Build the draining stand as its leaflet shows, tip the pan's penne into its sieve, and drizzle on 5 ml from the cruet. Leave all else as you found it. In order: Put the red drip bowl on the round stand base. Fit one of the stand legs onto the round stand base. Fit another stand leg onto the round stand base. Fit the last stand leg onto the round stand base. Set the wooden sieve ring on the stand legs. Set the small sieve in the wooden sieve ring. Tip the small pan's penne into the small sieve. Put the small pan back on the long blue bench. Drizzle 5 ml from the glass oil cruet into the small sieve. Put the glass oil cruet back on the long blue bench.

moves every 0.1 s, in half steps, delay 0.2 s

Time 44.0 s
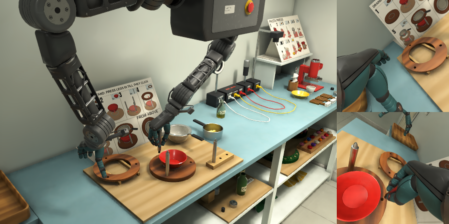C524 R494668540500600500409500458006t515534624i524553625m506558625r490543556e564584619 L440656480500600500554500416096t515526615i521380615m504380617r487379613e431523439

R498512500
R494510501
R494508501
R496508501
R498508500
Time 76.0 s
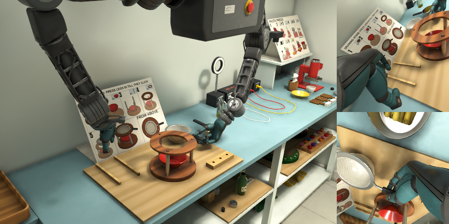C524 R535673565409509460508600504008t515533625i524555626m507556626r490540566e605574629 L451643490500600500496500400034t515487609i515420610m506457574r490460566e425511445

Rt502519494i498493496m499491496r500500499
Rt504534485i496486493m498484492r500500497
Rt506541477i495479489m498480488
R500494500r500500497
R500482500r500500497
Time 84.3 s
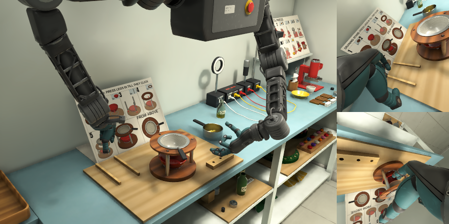C524 R554651525437509577450571450096t515488623i524603625m507607625r490540566e611587579 L451643490500600500496500400034t515487609i515420610m506457574r490460566e425511445

R501514557474524512500
R502516559474524512500
R502516559476524512500
R502516559476524512500
R502516561474524512500
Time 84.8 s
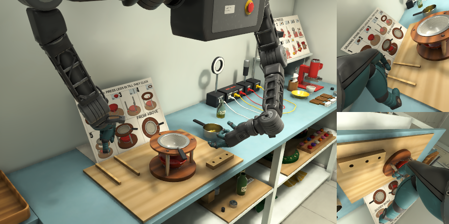C524 R556655541454523586432552449096t515488623i524603625m507607625r490540566e614586588 L451643490500600500496500400034t515487609i515420610m506457574r490460566e425511445

R502516561474526512500
R502516561476526512500
R500516562476524512500
R500516562476524512500
R502514561474524512500
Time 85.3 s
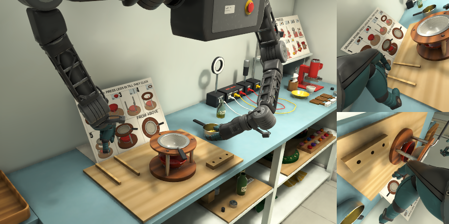C524 R557660558471539587415532457096t515488623i524603625m507607625r490540566e617582599 L451643490500600500496500400034t515487609i515420610m506457574r490460566e425511445

R502514561474524512500e506484542
R502516563474524512500
R502516563476524512500
R504516561476524512500
R501514557476522512500
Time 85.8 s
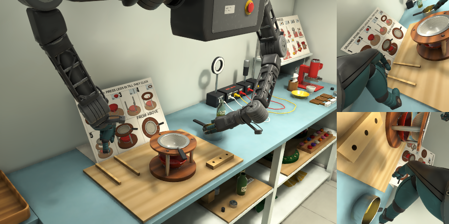C524 R558665574485557581405513473096t515488623i524603625m507607625r490540566e620578609 L451643490500600500497500400034t515487609i515420610m506457574r490460566e425511445

R500512553480520511500
R503510538485514508500
R501506522491508504500
R500502510
R501500504498502500500
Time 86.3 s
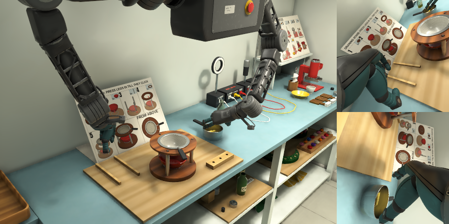C524 R559668587492570571401501488096t515488623i524603625m507607625r490540566e622573615 L451643490500600500496500400034t515487609i515420610m506457574r490460566e425511445

hold
hold
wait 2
Rt500499500i500503499
Rt500494498i499509496m499504498r500500505
Rt499486493i499518490m499512493r498507526
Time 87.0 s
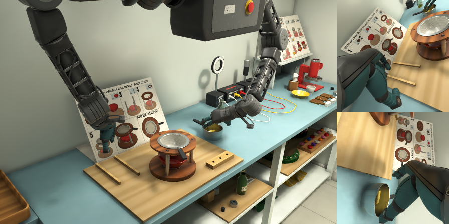C524 R559668588493571570401500490096t515488623i524604625m507607625r490540566e622573616 L451643490500600500496500400034t515487609i515420610m506457574r490460566e425511445

Rt499481488i498522485m498518488r497543547
Rt499483487i498519485m498518486r499580535
Ri499511489m499512490r499580509
Rt501495495i500504495
Rt501498497r499518491
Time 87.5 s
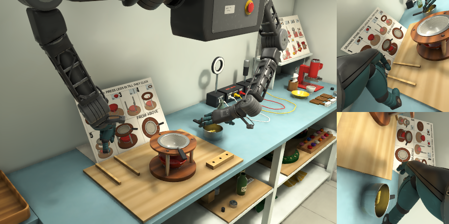C524 R559668588493571570401500490096t514466609i521629609m504628610r488613613e622573616 L451643490500600500496500400034t515487609i515420610m506457574r490460566e425511445

Rm500501499
R499506504t501507506i500489509m500489509r500489509
R498516511t500512510i500488510m500488510r500489510
R496526519i500490508r500490508
R495538530t500506505i500497502m500498502
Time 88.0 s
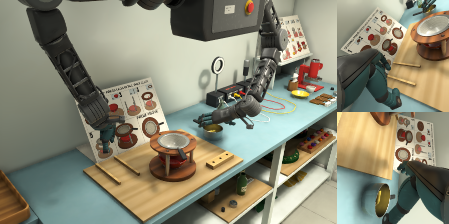C524 R559671590493571570401500490096t515472614i521620616m504620617r488620614e621573616 L451643490500600500496500400034t515487609i515420610m506457574r490460566e425511445

R492546537t500504501i500494502m500497500
R493550539t500494496i500499501m500499501
R493546532t500499499e476514502
R496534526t500507503i500498501m500499501
R496520517t501526509i499487504m500493501
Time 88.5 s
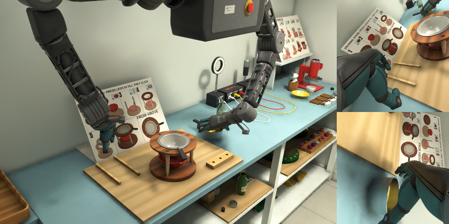C524 R557682598493571570401500490096t515473614i521617618m504618619r488618615e617576616 L451643490500600500497500400034t515487609i515420610m506457574r490460566e425511445

R500510508t500501501i500501500m499500500
Rt502493497i500505498
Rt500486495m500504499
Rt500495498
Rt499503502i500496503m500495503r500495503
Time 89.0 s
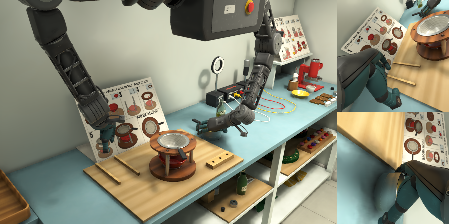C524 R557685600493571570401500490096t516477617i521616618m504617619r488618615e615577616 L451643490500600500496500400034t515487609i515420610m506457574r490460566e425511445

Rt500505503m500495503
Rt500505502i500495503m500495503r500495503
Ri500493504m500495503r500496503
Rt500502501r500496503
Ri500493503m500495503r500495503
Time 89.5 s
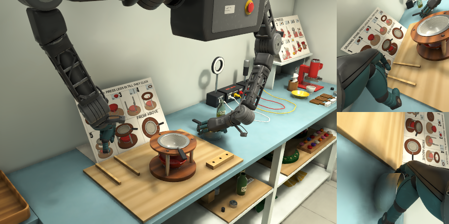C524 R557685600493571570401500490096t515482619i521611622m504611623r488612619e615577616 L451643490500600500496500400034t515487609i515420610m506457574r490460566e425511445

Rt500496498i500498501m500495502r500494502
Rm500495501r500494501
Rm500495500r500495500
Rm500495500r500496500
Rm500495500r500496500
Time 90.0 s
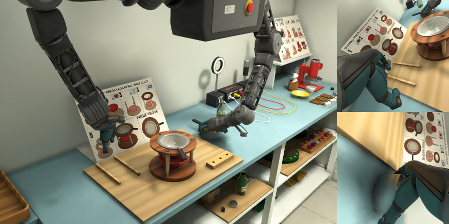C524 R557685600493571570401500490096t515479618i521607624m504603625r488603622e615577616 L451643490500600500496500400034t515487609i515420610m506457574r490460566e425511445

Rm500495500r500495500
Ri500499500m500499500r500497500
Rt500508503i500495502m500499500
Rt500520506i500488504m500495501
Rt500532506i499481504m500490500
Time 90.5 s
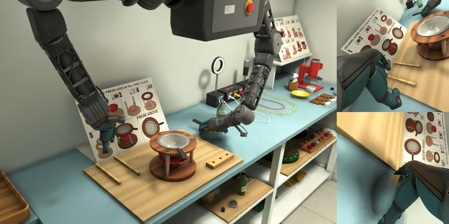C524 R557685600493571570401500490096t515480618i521605624m504599625r488598622e615577616 L451643490500600500496500400034t515487609i515420610m506457574r490460566e425511445

Rt500533504i499480503m500488500r500498500
Rt500531502i499478502m500479498r500494501
R498494500t501537504i500473500m500477498
R500482498i500475499
R499470496500498500500t500540503i500478499m501480498
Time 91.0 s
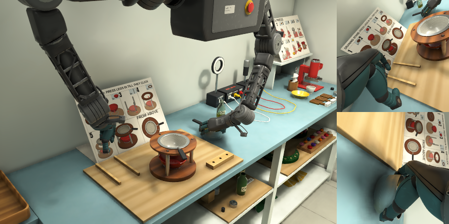C524 R557684600493571570401500490092t516490623i521596626m504597625r488596622e615577616 L451643490500600500496500400034t515487609i515420610m506457574r490460566e425511445

R496458491498494500500
R490446476497488503500t498539503i499476501m500478498r500497500
R483440455491480504500
R478440440486474503500
R472438433486470503500t497537503r501495500
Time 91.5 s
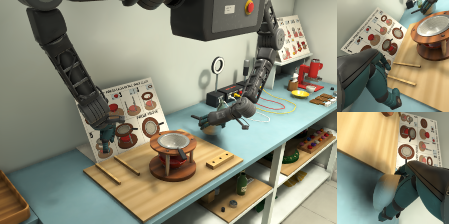C524 R555672594486574566402499481092t517491624i521597625m504598625r487597622e620571621 L451643490500600500496500400034t515487609i515420610m506457574r490460566e425511445

R469436429487468505500e504478524
R471436429485466506500
R471438431484466504500
R471438429484468504500
R469438429485468506500
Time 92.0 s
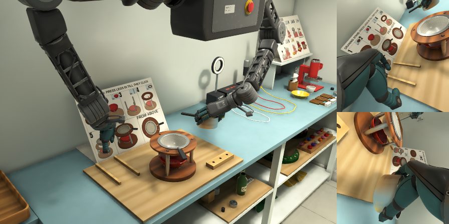C524 R546656575467581548412491453092t516491624i521597625m504598625r488597622e622565626 L451643490500600500496500400034t515487609i515420610m506457574r490460566e425511445

R469442429485466506500t496537503m501478498
R469450431484466504500
R469458431484468504500e476510512
R469466429484468504500e467518510
R469474429484468504500e463522507
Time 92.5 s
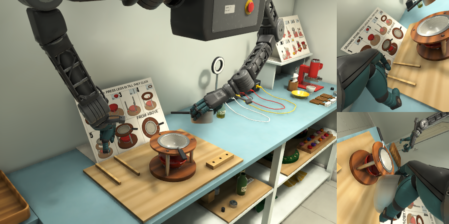C524 R537642555452585524430480431092t515491624i521597625m504598625r488598622e619565630 L451643490500600500496500400034t515487609i515420610m506457574r490460566e425511445

R469480429484468504500e454526505
R468486432484468504500e444530505
R468490432484466504500e435530505
R469492429484466504500t498536503r500494501e423530504
R469492429482468504500e412528502
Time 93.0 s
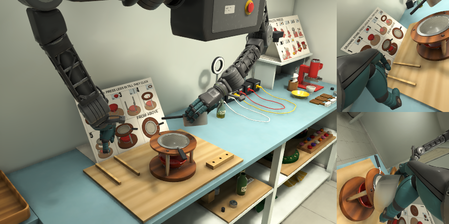C524 R528637534447584496455467417092t514491624i521597625m504598625r488598622e605572631 L451643490500600500497500400034t515487609i515420610m506457574r490460566e425511445

R467490430482468504500e404526502
R468492434484468504500e403522496
R471492437486470503500e407516491
R476494448488476503500
R484494465492484502500t499535503i500475500r501495500
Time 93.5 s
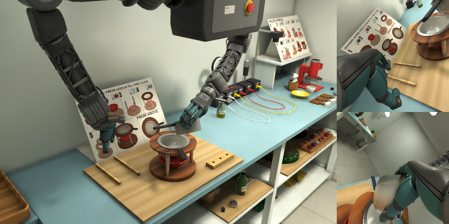C524 R520635515449580468481454413092t514491624i521597625m504598625r487597622e581579630 L451643490500600500497500400034t515487609i515420610m506457574r490460566e425511445

R493496481496490501500
hold
hold
R500500500
hold
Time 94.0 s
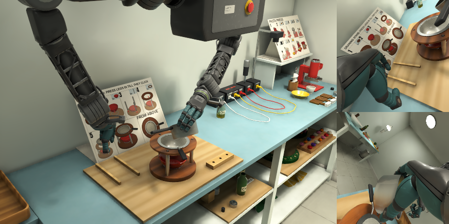C524 R518635509451578461489451414092t514490623i521596625m504598625r488597622e573579629 L451643490500600500496500400034t515487609i515420610m506457574r490460566e425511445

R498498500498500499500
R499498502493500497500
R497498505488500494500t500535503r500494501
R497498507481500490500
R494496510474500486500
R496496509470500485500
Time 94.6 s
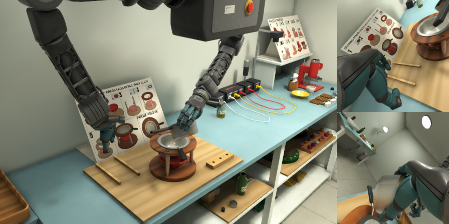C524 R517634510455577454487444418092t515490623i521596625m504597625r488597622e578580628 L451643490500600500496500400034t515487609i515420610m506457574r490460566e425511445

R494498512467500483500
R494500512467500483500t500534504r500496500
R493502514467500483500
R493502514467500483500
R493502512470500485500
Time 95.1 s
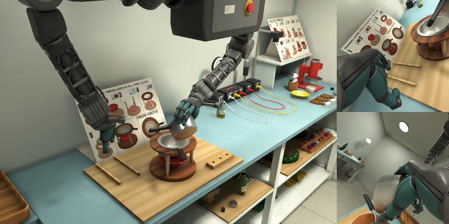C524 R516634512468564431475424441092t515489623i521596625m504597626r488597622e587583623 L451643490500600500496500400034t515487609i515420610m506457574r490460566e425511445

R493504512472500486500
R494506512474500488500
R494506512476500487500
R494506510478500487500
R492506510479500489500
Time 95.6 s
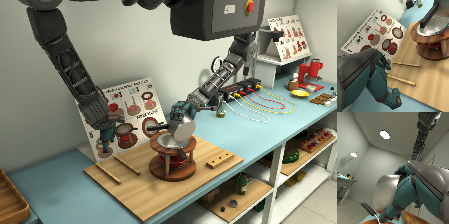C524 R515634515475550417465416459092t515489623i521596625m504597626r488597622e587585618 L451643490500600500496500400034t515487609i515420610m506457574r490460566e425511445

R494504510477500489500t501534504m500479498r500495501
R494504510477500489500
R494504512479500489500
R493504512479500489500
R494502512476500487500
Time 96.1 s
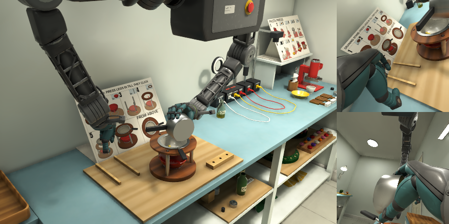C524 R513635517479535409456413477092t516489623i521596625m504597626r488596622e585588613 L451643490500600500496500400034t515487609i515420610m506457574r490460566e425511445

R494502510476500487500
R494502510479500489500
R494504512479500489500
R494502512476500487500
R494502510476500487500
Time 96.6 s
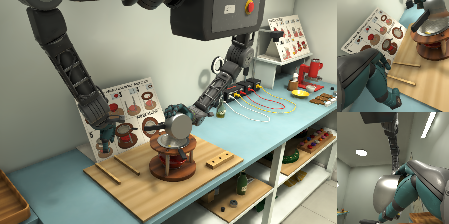C524 R512635520482517403446416495092t516489623i521596625m504597626r488596622e582590608 L451643490500600500496500400034t515487609i515420610m506457574r490460566e425511445

R494502508481500490500
R496502507486500493500
R497500505491500496500t499534504r501496500
hold
hold
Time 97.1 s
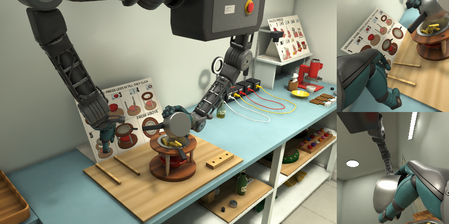C524 R511635522483503402439421509092t516489623i521596625m504597626r488596622e580591604 L451643490500600500496500400034t515487609i515420610m506457574r490460566e425511445

hold
R505496505502500501500
R511492510509500504500
R521486520518500508500
R529480528524500513500
R535480537529502512500
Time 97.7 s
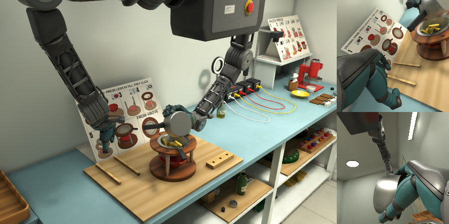C524 R513634524483509402441419503092t515489623i521596625m504597626r488596622e583590609 L451643490500600500496500400034t515487609i515420610m506457574r490460566e425511445

R536486541533506509500
R533494544533512502500
R529500543533514499500
R528506541532516495500i499475500
R526508539531518493500
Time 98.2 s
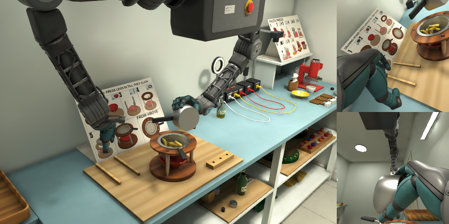C524 R521632534476534409445418484092t515489623i521596625m504597626r488596622e599579624 L451643490500600500496500400034t515487609i515420610m506457574r490460566e425511445

R526510539529518493500
R524510540530518495500
R526510539531518493500
R524510540531518493500
R524512540531518493500
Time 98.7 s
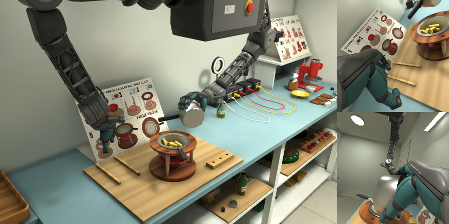C524 R527635546466560428437428471092t515489623i521595625m504597626r488596622e615568629 L451643490500600500496500400034t515487609i515420610m506457574r490460566e425511445

R523514538532518495500
R523516536532518495500
R523520538531520493500
R523522538531520493500
R523526538531518493500
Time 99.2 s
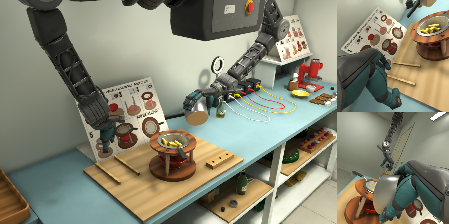C524 R534641559460582458425445463092t515489623i521595625m504597626r488596622e629559626 L451643490500600500496500400034t515487609i515420610m506457574r490460566e425511445

R521530536531518493500
R521532536532518495500
R523532538531518493500
R524534540533518492500
R523534538533518492500
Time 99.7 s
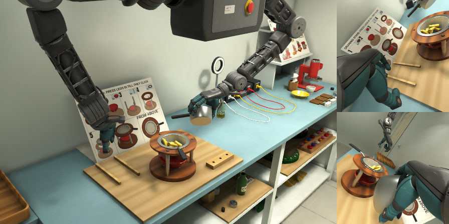C524 R540648569461591487417459462092t515489623i521595625m504597626r488596622e641556610 L451643490500600500496500400034t515487609i515420610m506457574r490460566e425511445

R523534536533520492500
R521536538533520492500
R521536538533518492500
R521536538531518493500
R521536538531518493500
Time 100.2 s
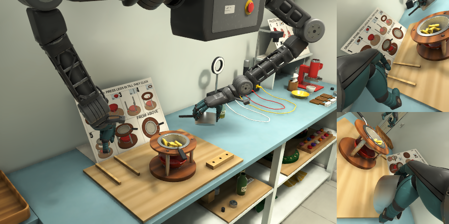C524 R546658580469593521408477467092t515489623i521595625m504597626r488596622e647557581 L451643490500600500496500400034t515487609i515420610m506457574r490460566e425511445

R521536538533518492500
R521534538533518492500
R521536536533520492500
R521536538533518492500
R518538535529516493500
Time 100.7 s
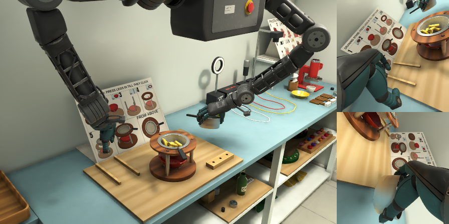C524 R553668592481584552403492478092t515489623i521595625m504597626r488596622e636560549 L451643490500600500497500400034t515487609i515420610m506457574r490460566e425511445

R516542531525514494500
R508548517516510496500
R501552506508504498500
R501542504
R500526502
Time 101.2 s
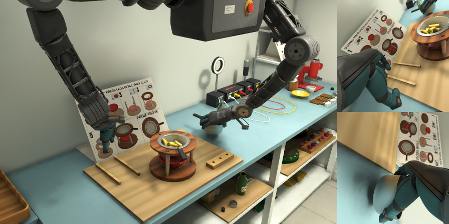C524 R557679600492571570401500489092t515489623i521595625m504597626r488596622e618568537 L451643490500600500497500400034t515487609i515420610m506457574r490460566e425511445

R500512500
hold
hold
hold
Rt500517503i499487501m500489500r500498500
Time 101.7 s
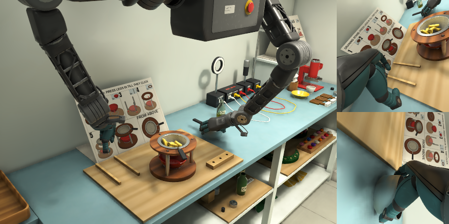C524 R557684600493571570401500489092t515489623i521595625m504597626r488596622e616571538 L451643490500600500496500400034t515487609i515420610m506457574r490460566e425511445

R500500500t501500500i500500501m500499500r500500501
Rt500498499i500502500m500502500r500502500
Rt499496498i500504500m500504500r500504500
Rt499492496i500512497m500516496r500514496
Rt503481488i500522490m500521491r500519492
Rt499486491i500517491m500516492r500517492
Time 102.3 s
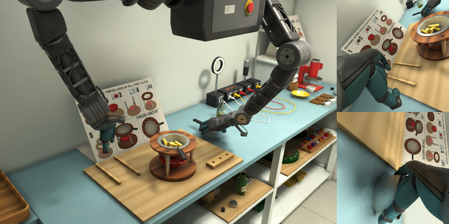C524 R557684600492571570401500489096t516485621i521600625m504601626r488600622e616571538 L451643490500600500496500400034t515487609i515420610m506457574r490460566e425511445

Rt498496497i500509494
Rt498504502
hold
hold
hold
